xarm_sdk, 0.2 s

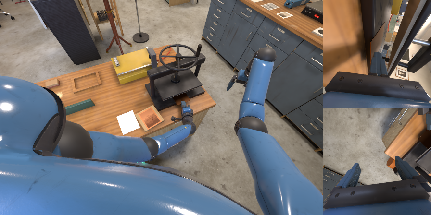R 682 -216 224, 0 0 -100, 0 100 0, 94. L 629 59 22, 88 38 -27, 25 11 96, 0. Camera 93 23 821, 48 18 -86, 35 -94 0
right.set_servo_cartesian([682.1, -215.8, 224.4, -180.0, 0.0, -179.9])
right.set_gripper_position(850)
left.set_servo_cartesian([629.1, 59.5, 22.1, 105.7, 0.0, 113.5])
left.set_gripper_position(0)

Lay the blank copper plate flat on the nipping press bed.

right.set_servo_cartesian([682.4, -215.6, 224.2, -180.0, 0.0, -179.9])
left.set_servo_cartesian([648.6, 58.9, 23.3, 108.1, -0.2, 112.1])
